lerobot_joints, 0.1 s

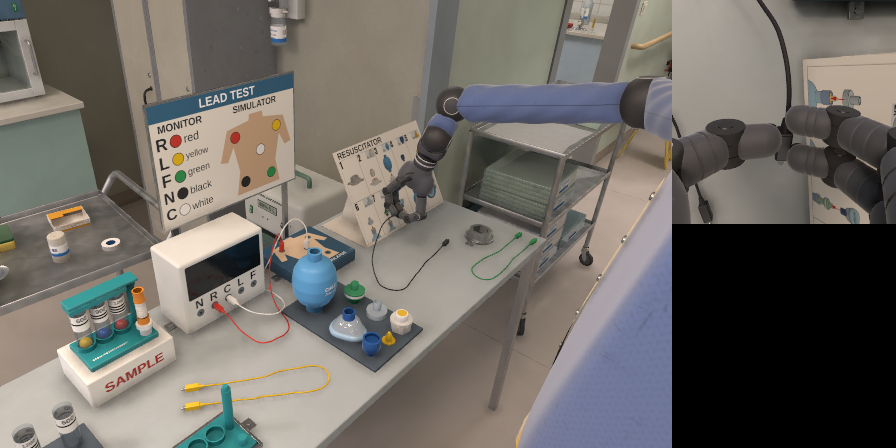R joints 69 60 -79 90 -64 -12 118, 848 -478 124, 29 11 -95, 96 -8 28, 3, tips 0 -13 158, 15 10 161, -15 13 161. Torso joints 808. Base. Camera 31 584 862, 61 -61 -50, -69 -72 2
{"j1.pos": 69.3, "j2.pos": 60.2, "j3.pos": -79.3, "j4.pos": 90.0, "j5.pos": -64.0, "j6.pos": -12.3, "j7.pos": 117.9, "grip.pos": 2, "thumb_x.pos": 0.0, "thumb_y.pos": -13.4, "thumb_z.pos": 158.1, "index_x.pos": 15.2, "index_y.pos": 10.2, "index_z.pos": 161.3, "middle_x.pos": -15.2, "middle_y.pos": 13.2, "middle_z.pos": 161.5, "t1.pos": 807.8, "forward.pos": 0.0, "left.pos": 0.0, "turn_left.pos": 0.0}

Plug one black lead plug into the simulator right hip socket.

{"j1.pos": 65.5, "j2.pos": 61.6, "j3.pos": -75.3, "j4.pos": 93.7, "j5.pos": -56.2, "j6.pos": -10.0, "j7.pos": 123.7, "grip.pos": 0, "thumb_x.pos": 0.0, "thumb_y.pos": 2.4, "thumb_z.pos": 148.0, "index_x.pos": 15.2, "index_y.pos": -4.1, "index_z.pos": 151.9, "middle_x.pos": -15.2, "middle_y.pos": -2.8, "middle_z.pos": 152.2, "t1.pos": 807.8, "forward.pos": 0.0, "left.pos": 0.0, "turn_left.pos": 0.0}
